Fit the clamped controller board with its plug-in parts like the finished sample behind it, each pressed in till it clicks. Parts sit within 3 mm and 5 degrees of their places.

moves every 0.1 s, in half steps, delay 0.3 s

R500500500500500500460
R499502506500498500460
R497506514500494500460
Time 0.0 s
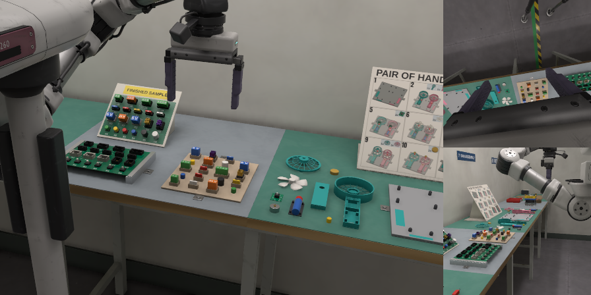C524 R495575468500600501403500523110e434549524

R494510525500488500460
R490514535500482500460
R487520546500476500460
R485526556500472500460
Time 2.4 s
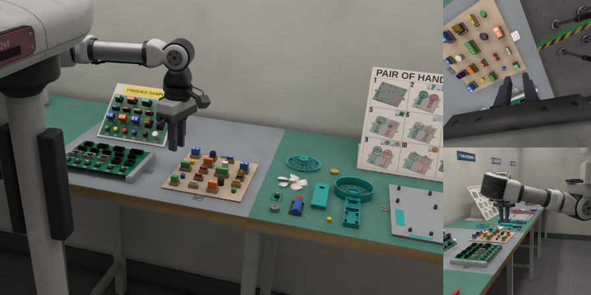C524 R478629530500600500455500411022e390573537

R500532502500488498500
R500522500
R500514500
hold
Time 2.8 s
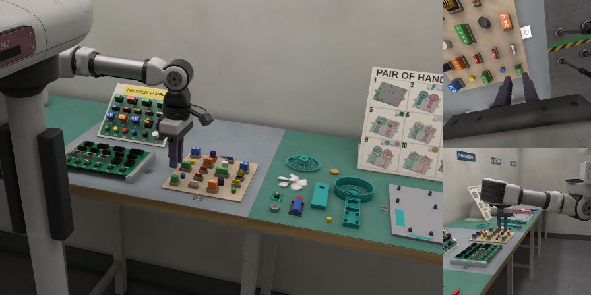C524 R478640532500600500472500404022e389577537

R500500500
hold
hold
R500502498
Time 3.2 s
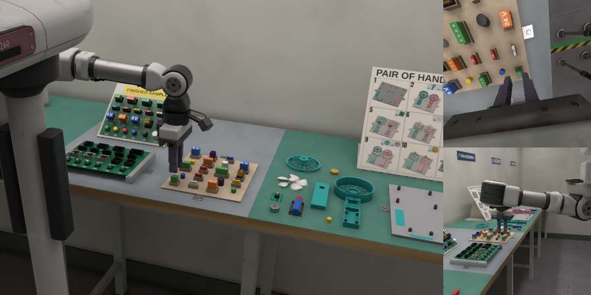C524 R478643532500600500473500404022e389579538

R499510496
R498518491
R497524493
R499526496
R500520498
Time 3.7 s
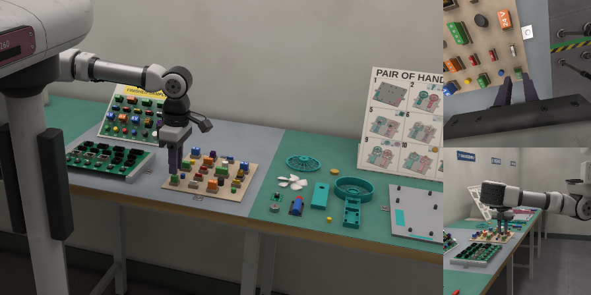C524 R477644531500600500473500404022e389579538

R500512500
R500506500
hold
hold
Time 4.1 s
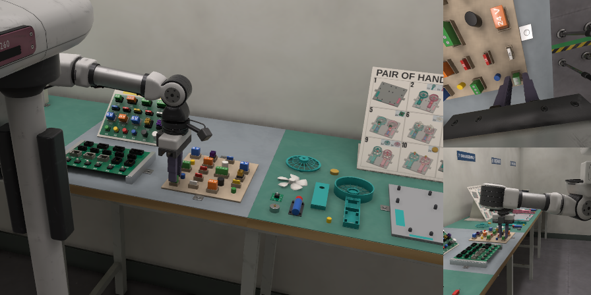C524 R477649531500600500473500404022e389581538

R500500500500500502478
hold
R500500500500500500500
hold
hold
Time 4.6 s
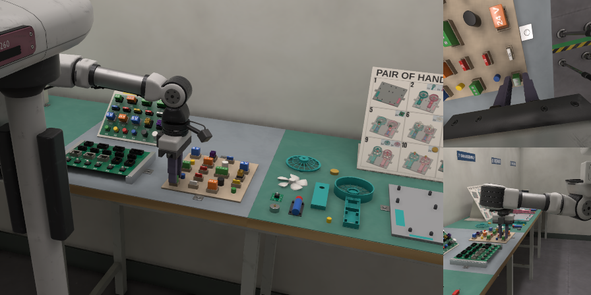C524 R477649531500600500473500404022e389582538

hold
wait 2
R500488500
R498476501
R488466509
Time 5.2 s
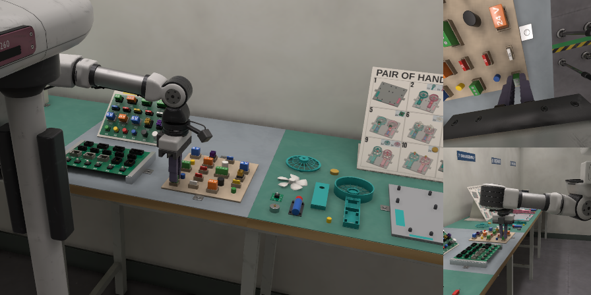C524 R477649531500600500473500404012e389582538

R475462519
R456464531
R441470542
R429478549
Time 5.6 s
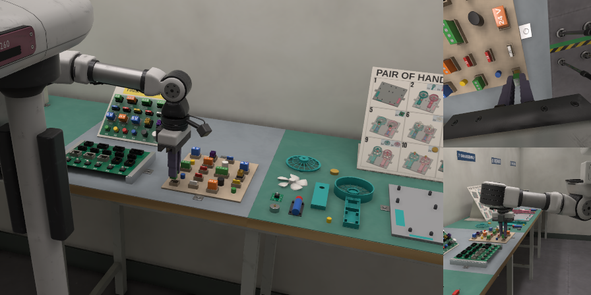C524 R476645531500600500473500404012e388579537

R421484556
R419492557
R419496557
R419500557
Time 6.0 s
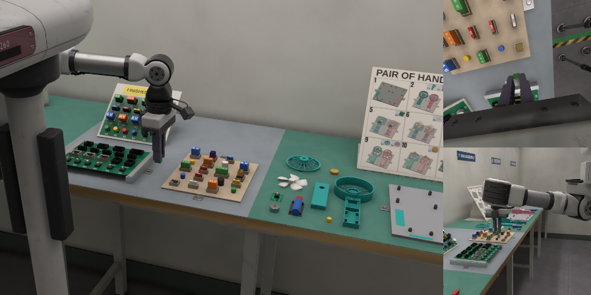C524 R464638540500600500473500404012e375577533

R419500557
R419500557
R419500557e455514471
R419502557
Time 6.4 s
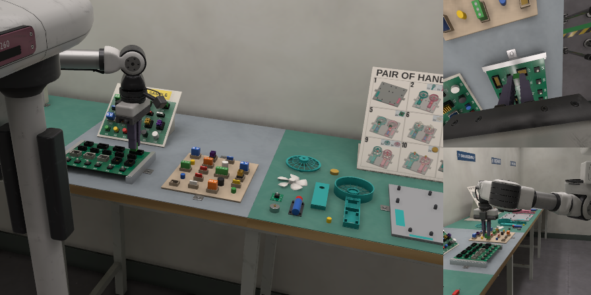C524 R446637552500600500473500404012e361578526

R421504556498498500500
R427506551
R434508544
R449510535
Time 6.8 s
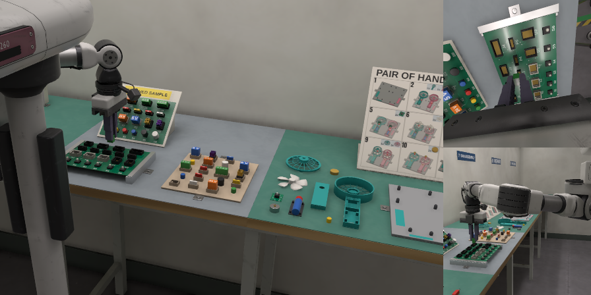C524 R429637565500600500473500404012e352580520

R463510528
R480512516
R490512506
R498508501
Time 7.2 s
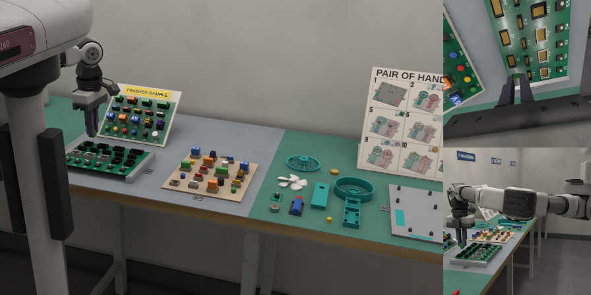C524 R414639574500600499473500404012e347582516

hold
hold
hold
hold
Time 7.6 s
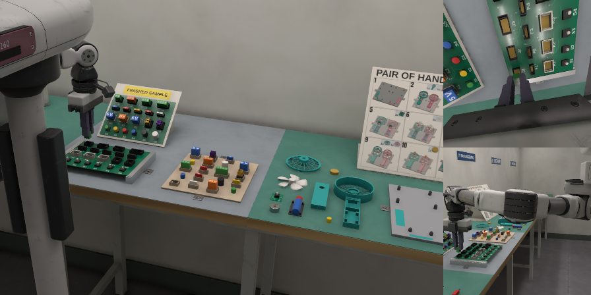C524 R411641577500600500473500404012e346583516

R502506499
R502512499500502500500
R502514499
R502512499
R500512500
R500516500
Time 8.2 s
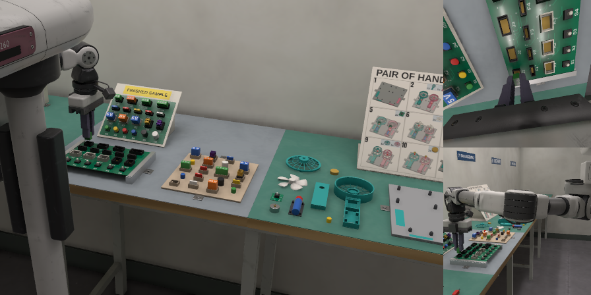C524 R412642576500600500473500404012e346584516

R500520498
R500526498
R500530498
R499534498
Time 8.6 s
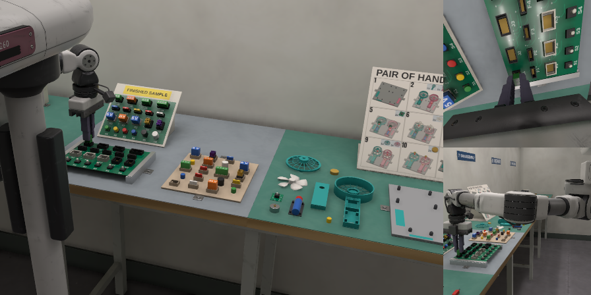C524 R412644576500600500473500404012e346585516

R499532498
hold
R500520498
R500508498
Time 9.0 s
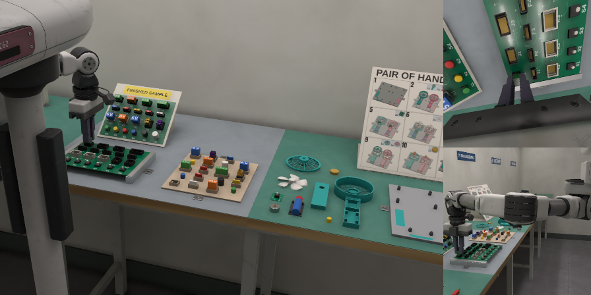C524 R412645576500600501473501404012e346586516

R500502498
R500498500
R500496500
hold
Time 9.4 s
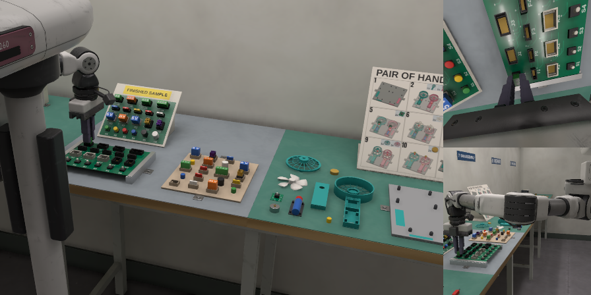C524 R412645576500600501473501404012e346586516

hold
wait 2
R500500500500500500500
hold
hold
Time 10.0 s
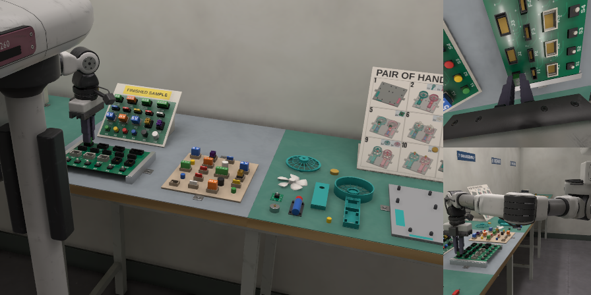C524 R412645576500600500473500404012e346585516

hold
R500500500500500500510
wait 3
R500494500
R500482500
R509474498
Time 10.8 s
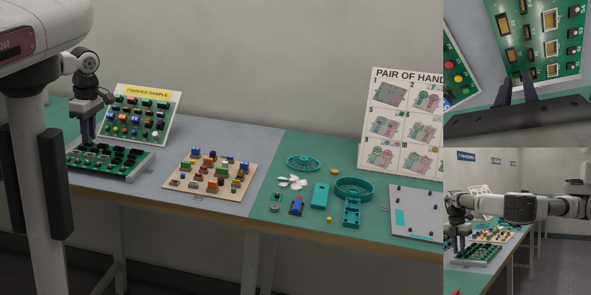C524 R412645576500600500473500404022e346585516

R532478493
R556484488
R575490485
R587492479
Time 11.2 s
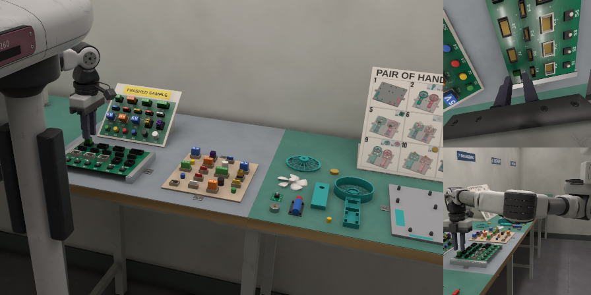C524 R413641576500600500473500404022e347584516

R598494477
R604496477
R604500477
R604500477
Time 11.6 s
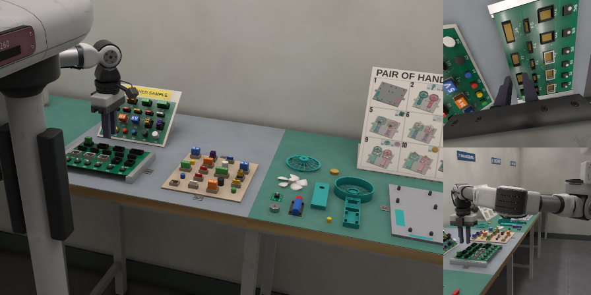C524 R430639572500600500473500404022e355582522

R603500479
R603500479
R602502476
R602502476
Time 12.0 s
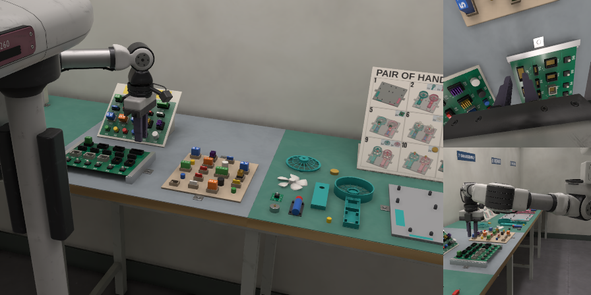C524 R453639568500600500472500404022e370580531

R604502477
R600504476
R589508480
R576512483
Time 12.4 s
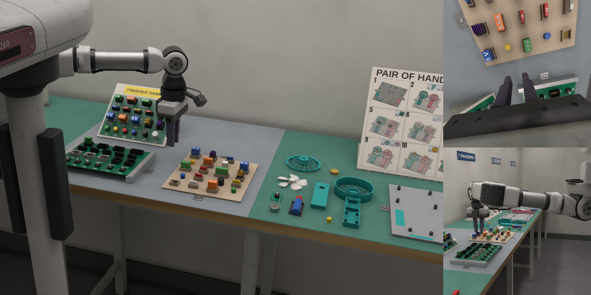C524 R476639563500600499473499404022e388580538

R560514487
R541514491
R522514495
R506514499
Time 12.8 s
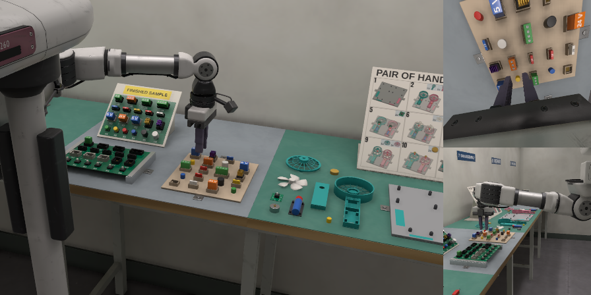C524 R494641559500600499473499404022e406581540

R502508500
hold
hold
hold
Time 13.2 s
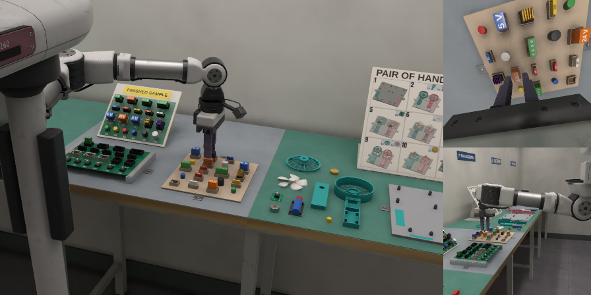C524 R498644558500600499473499404022e411583540

hold
R497514503
R497526505502500500500
R499526504
R502516500
R500508500
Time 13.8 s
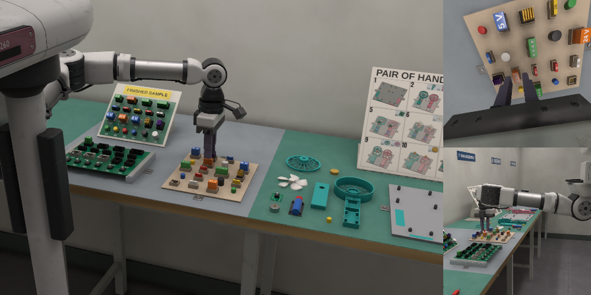C524 R498645558500600500472500404022e411583540

hold
hold
R500500500500500500478
hold
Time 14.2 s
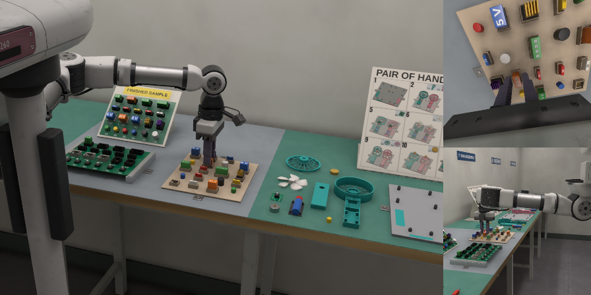C524 R498649559500600500473500404022e411585540

hold
hold
hold
hold
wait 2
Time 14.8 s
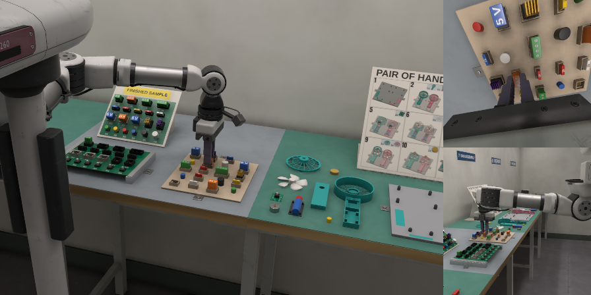C524 R498649559500600500473500404012e411585540

R500488500
R498474500
R481466504
R461464507
R437468514e441494499
R418476518e425494495
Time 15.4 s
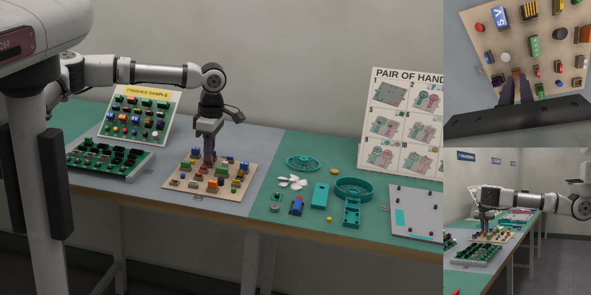C524 R498647559500600500473500404012e411584540

R405484519498500500500
R397488519
R395494521
R394498523
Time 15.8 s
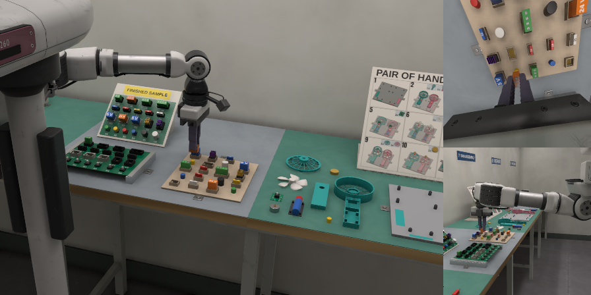C524 R485640561500600501473501404012e399581540

R394500523
R392502522
R392502522
R397504521
